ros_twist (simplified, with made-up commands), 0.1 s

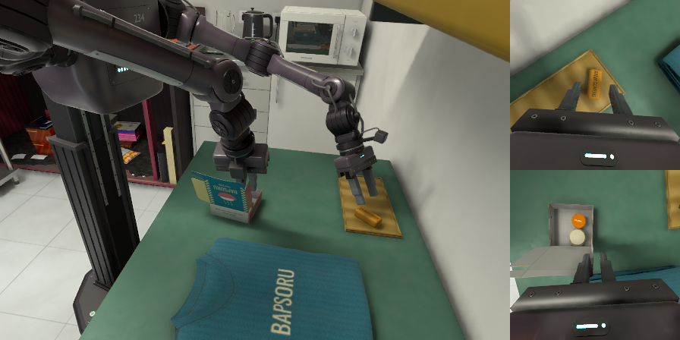R 474 -45 139, 3 34 -94, 97 21 10, 16. L 736 132 79, 51 -23 -83, -42 -91 0, 49. Base. Camera 724 -603 568, -33 78 -53, 91 41 4

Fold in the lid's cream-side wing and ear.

right_twist: {linear: {x: -0.059, y: -0.066, z: 0.145}, angular: {x: 0.00, y: -0.02, z: 0.35}}
right_gripper: {position: 0.016}
left_twist: {linear: {x: 0.003, y: -0.001, z: -0.003}, angular: {x: 0.00, y: 0.00, z: 0.00}}
left_gripper: {position: 0.049}
cmd_vel: {linear: {x: 0.000, y: 0.000}, angular: {z: 0.00}}
